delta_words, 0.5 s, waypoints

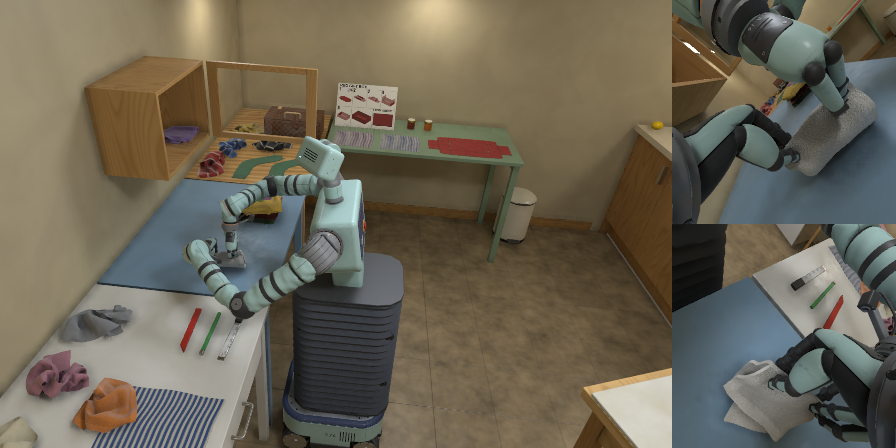R -346 1134 1528, 3 94 34, -6 34 -94, 4, tips 11 24 105, 18 39 105, 3 42 105. L -429 1134 1532, 3 91 40, -5 41 -91, 3, tips 13 -27 105, 18 -42 106, 2 -42 107. Base. Camera 1227, 3 54 84, 100 -5 0

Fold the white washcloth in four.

R left 1 down 22 near 28 tipaway 0 close 4t507542478i495475484m502486492 L left 3 down 23 near 28 tipaway 1 close 3t505461478i495528483m503516490 B500500500
